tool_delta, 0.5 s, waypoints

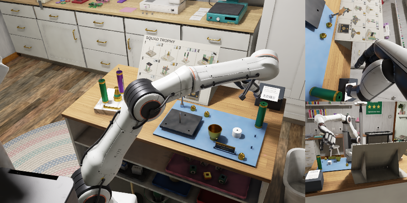R 373 677 969, 48 82 31, -54 0 84, 36, tips 21 27 176, 22 107 178, 9 62 106, -14 58 94, -30 56 84. Base. Camera 1650, -3 59 80, 100 5 0

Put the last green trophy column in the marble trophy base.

R482446541504499505501t500500500i500500500m500500500r500500500l500500500 B500500500
